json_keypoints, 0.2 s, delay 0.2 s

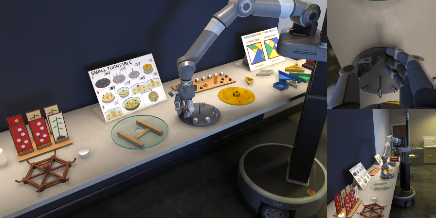R 570 439 53, 1 0 -100, 74 -67 1, 28, tips 0 -25 176, 30 20 178, 0 26 179, -30 19 177. Base. Camera 79 1804 972, 35 -77 -53, -92 -40 -4
{"arm": {"points": [568.7, 439.0, 173.5, 552.1, 454.8, 53.3, 587.6, 422.8, 53.7], "thumb": [0.0, -25.2, 176.3], "index": [30.3, 19.5, 177.6], "middle": [0.0, 25.9, 179.1], "ring": [-30.3, 18.9, 177.0]}, "base": [0.0, 0.0, 0.000]}

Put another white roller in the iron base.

{"arm": {"points": [582.3, 361.8, 222.8, 562.1, 380.6, 102.5, 604.4, 342.4, 103.0], "thumb": [0.0, -31.3, 176.2], "index": [30.3, 27.3, 177.6], "middle": [0.0, 29.6, 178.1], "ring": [-30.3, 27.3, 177.9]}, "base": [0.1, 0.0, 0.000]}
